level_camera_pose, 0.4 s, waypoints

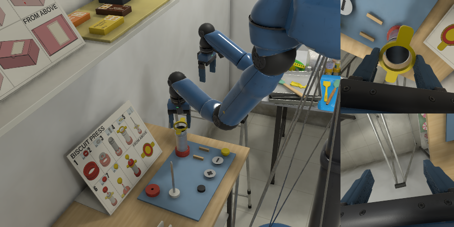R 112 896 1599, 0 100 0, -53 0 -85, 94. L -32 989 1333, 0 100 0, -99 0 13, 64. Base. Camera 1165, -4 57 82, 100 8 0
R528724650500600500447500415094 L492747583500600500401500513064 B500500500

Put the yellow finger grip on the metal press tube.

L492751583500600500401500513058
